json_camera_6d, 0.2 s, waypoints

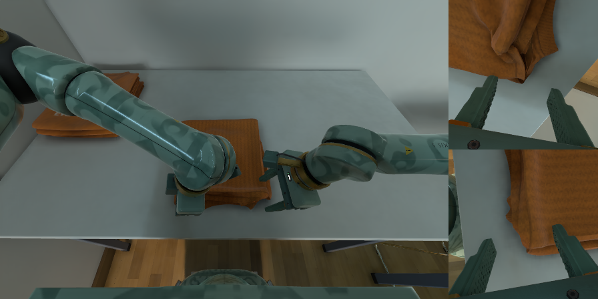R 107 107 429, -38 48 79, -9 -87 49, 65. L -101 117 423, -35 49 80, 8 87 -49, 57. Base. Head 0 54. Camera 480, 0 -58 -81
{"right": {"position": [0.107, 0.107, 0.429], "rotation": [-0.919, -0.115, -0.378, -0.092, -0.867, 0.489], "gripper": 0.065}, "left": {"position": [-0.101, 0.117, 0.423], "rotation": [0.935, 0.106, 0.338, 0.080, 0.866, -0.494], "gripper": 0.057}, "base": [0.000, 0.000, 0.000], "head": [-0.002, 0.951]}

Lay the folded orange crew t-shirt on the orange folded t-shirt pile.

{"right": {"position": [0.107, 0.102, 0.426], "rotation": [-0.951, -0.067, -0.301, -0.094, -0.867, 0.490], "gripper": 0.065}, "left": {"position": [-0.101, 0.114, 0.418], "rotation": [0.962, 0.063, 0.267, 0.080, 0.866, -0.493], "gripper": 0.059}, "base": [0.000, 0.000, 0.000], "head": [-0.001, 0.950]}
